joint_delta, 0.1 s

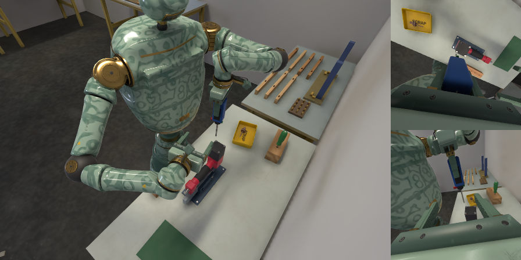R joints 44 49 -48 103 -67 89 -103, 355 -107 385, -38 91 -17, 92 38 -2, 85. L joints 89 20 -72 123 -135 134 76, 304 46 408, 2 -1 -100, 39 -92 1, 42. Torso joints 464. Base. Camera 682 -433 968, -48 45 -75, 67 74 2

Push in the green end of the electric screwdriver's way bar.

R499501500501500499500500 L481507483499484481499490 B500500500
